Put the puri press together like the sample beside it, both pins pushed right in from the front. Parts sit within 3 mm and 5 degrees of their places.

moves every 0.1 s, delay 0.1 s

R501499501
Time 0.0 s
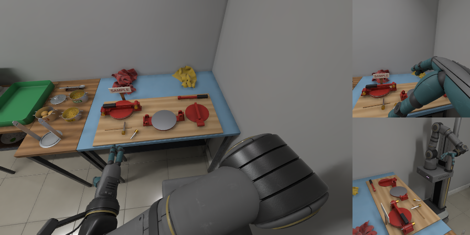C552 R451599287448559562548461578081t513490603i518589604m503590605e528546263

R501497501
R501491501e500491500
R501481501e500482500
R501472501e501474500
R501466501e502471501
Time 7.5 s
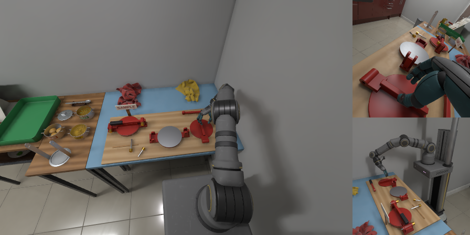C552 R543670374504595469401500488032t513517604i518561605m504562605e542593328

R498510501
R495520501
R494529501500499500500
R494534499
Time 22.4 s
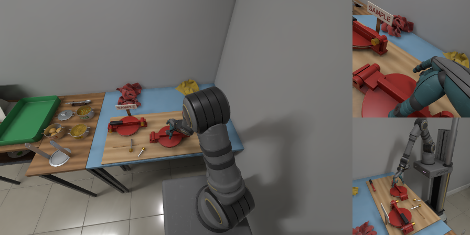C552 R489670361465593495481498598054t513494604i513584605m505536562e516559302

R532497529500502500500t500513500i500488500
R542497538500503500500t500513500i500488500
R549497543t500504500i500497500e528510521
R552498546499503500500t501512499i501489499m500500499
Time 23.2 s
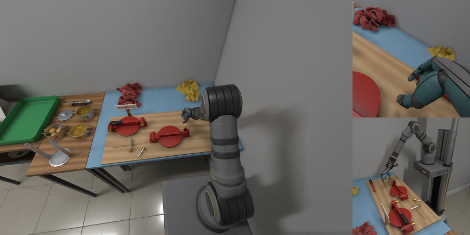C552 R512669383464593496485499599022t513515604i513562605m505537562e528564312

R554501548t499500500i500499500m500499500
R553503547500503499500t500502500i500497500
R551506546500503499500t499499501i499504501m500500501
R545509541499503500500
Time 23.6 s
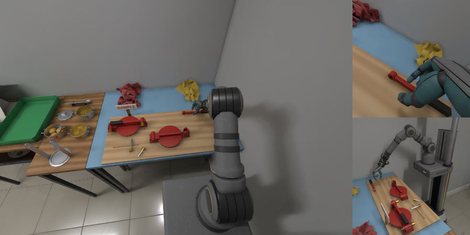C552 R529669398464593496488499599016t513518604i513558605m505536562e534573320

R535513533500503500500
R523513523500502500500
R513510513
hold
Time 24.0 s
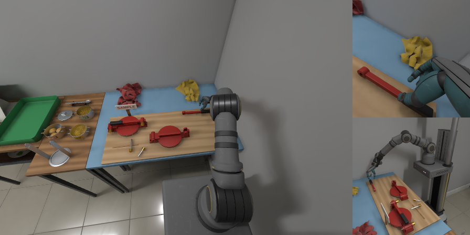C552 R541673409464593496491500600017t513519605i513560605m505537563e539586326

hold
hold
hold
R498508500
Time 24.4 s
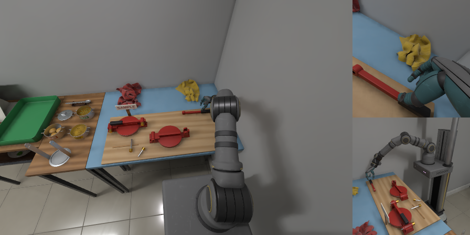C552 R542674410464593497491500600017t513519605i513560605m505537563e540587327

R497516500
R495525500
R494528501
R494528500
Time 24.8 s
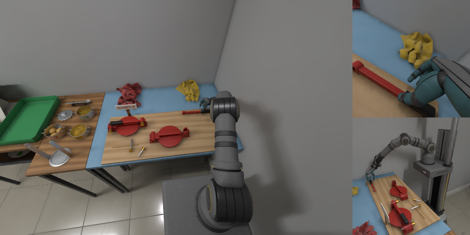C552 R541680410464593497491500600017t513519605i513560605m505537563e540590328

R496524500
R498515500e499511503
Re498507502
hold
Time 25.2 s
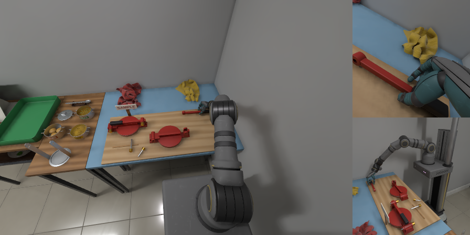C552 R540686410464593497491500600017t513519605i513560605m505537563e540595329

hold
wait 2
Rt500507500i500495500
hold
Rt500507500i500495500
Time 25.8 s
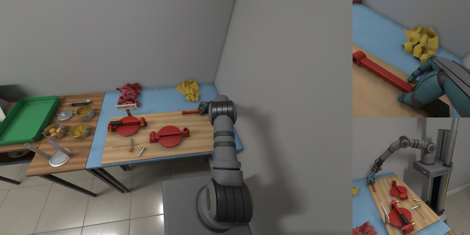C552 R540686410464593497491500600013t513522605i513558605m505537563e540595329

Rt500506500i500494500
Rt500506500i500495500
Rt500500499i501494500
R500500500
